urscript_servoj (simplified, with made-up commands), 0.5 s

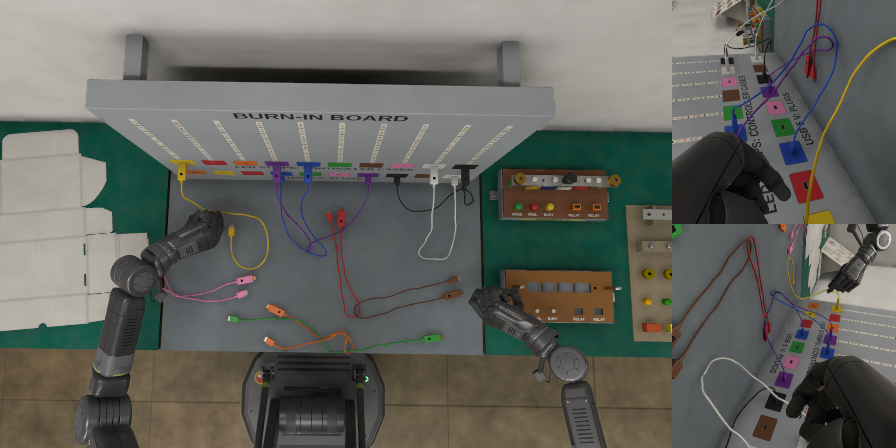R joints -35 71 18 102 132 -37 -142, 409 -422 163, 81 0 -59, 0 100 0, 17, tips 17 25 107, 17 69 108, 7 44 75, -10 40 66, -21 40 59. L joints 22 35 -17 92 73 -51 -100, 563 228 143, 78 -2 -63, 0 100 -4, 17, tips 15 -24 124, 15 -69 126, 7 -43 74, -10 -40 66, -21 -40 59. Torso joints 382. Base. Camera 402 -62 1275, 13 -1 -99, 1 -100 1
right: servoj([-0.6080, 1.2396, 0.3173, 1.7773, 2.3088, -0.6531, -2.4818])
right: rq_move(210)
right: set_thumb([0.017, 0.025, 0.107])
right: set_index([0.017, 0.069, 0.108])
right: set_middle([0.007, 0.044, 0.075])
right: set_ring([-0.010, 0.040, 0.066])
right: set_little([-0.021, 0.040, 0.059])
left: servoj([0.3834, 0.6045, -0.2903, 1.6072, 1.2731, -0.8863, -1.7512])
left: rq_move(210)
left: set_thumb([0.015, -0.024, 0.124])
left: set_index([0.015, -0.069, 0.126])
left: set_middle([0.007, -0.043, 0.074])
left: set_ring([-0.010, -0.040, 0.066])
left: set_little([-0.021, -0.040, 0.059])
set_torso([0.382])
set_base([0.000, 0.000, 0.0000])

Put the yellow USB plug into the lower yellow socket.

right: rq_move(209)
right: set_thumb([0.017, 0.025, 0.106])
right: set_index([0.018, 0.070, 0.107])
left: servoj([0.3000, 0.5603, -0.3268, 1.6024, 1.2263, -0.7856, -1.8218])
left: set_middle([0.007, -0.044, 0.074])
